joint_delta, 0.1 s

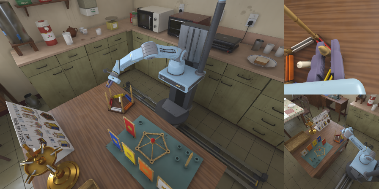R joints -7 63 -55 104 105 85 32, 674 -217 160, 84 15 -52, 17 -98 0, 11. Torso joints 536. Base. Camera 1034 595 843, -48 -54 -69, -72 69 -3

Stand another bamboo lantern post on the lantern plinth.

R500501501500501501499516
